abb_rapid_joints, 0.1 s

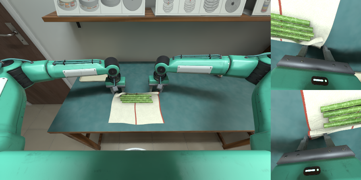R joints 93 37 -103 109 88 -79 72, 535 -135 794, 0 0 -100, -1 100 0, 55. L joints 87 35 -96 111 84 -83 77, 524 112 795, 1 -1 -100, -1 100 -1, 53. Torso joints 505. Base. Head 0 50. Camera 132 0 1291, 64 0 -77, 0 -100 0
T_ROB_R: MoveAbsJ [92.8,37.0,-102.8,109.3,88.2,-78.6,71.7], vmax, fine, tool0;
T_ROB_R: g_MoveTo 55.2;
T_ROB_L: MoveAbsJ [87.3,35.4,-96.0,110.8,84.4,-82.8,76.6], vmax, fine, tool0;
T_ROB_L: g_MoveTo 53.0;
Set_torso [504.6];
Set_base [0.0,0.0,0.0];
Set_head [-0.1,50.1];

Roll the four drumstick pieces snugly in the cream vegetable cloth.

T_ROB_R: MoveAbsJ [92.6,36.9,-102.9,109.2,88.0,-78.5,71.7], vmax, fine, tool0;
T_ROB_L: MoveAbsJ [87.1,35.4,-96.1,110.7,84.2,-82.6,76.6], vmax, fine, tool0;
Set_base [0.1,0.1,0.0];
Set_head [-0.1,49.9];
